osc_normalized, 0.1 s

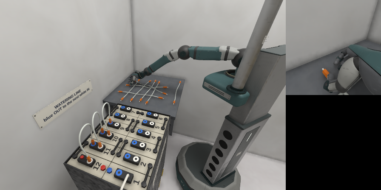R 712 497 869, 8 66 -74, 99 -12 0, 18, tips 17 24 106, 17 70 107, 6 44 74. Base. Camera -408 858 1479, 77 -35 -54, -42 -91 -1

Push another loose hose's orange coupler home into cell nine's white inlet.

[0.003, 0.041, -0.041, -0.001, 0.001, 0.007, 0.63, 0.000, 0.000, 0.000, 0.000, 0.000, 0.000, 0.000, 0.000, 0.000, 0.000, 0.000, 0.000]
